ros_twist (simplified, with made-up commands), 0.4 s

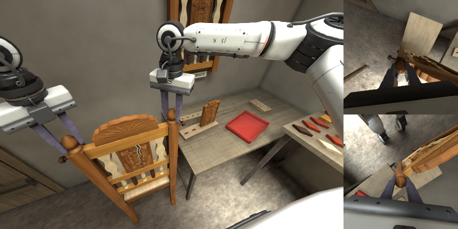R 478 -151 379, 0 -1 -100, 68 73 0, 36. L 466 180 379, 0 1 -100, 49 -87 -1, 35. Base. Head -20 41. Camera 149 -29 697, 70 -26 -66, -34 -94 0

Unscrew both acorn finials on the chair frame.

right_twist: {linear: {x: 0.000, y: 0.002, z: 0.001}, angular: {x: 0.01, y: 0.02, z: 2.24}}
right_gripper: {position: 0.024}
left_twist: {linear: {x: 0.001, y: -0.001, z: 0.000}, angular: {x: -0.02, y: 0.01, z: 2.23}}
left_gripper: {position: 0.024}
cmd_vel: {linear: {x: 0.000, y: 0.000}, angular: {z: 0.000}}
head: {pan: 0.00, tilt: 0.00}
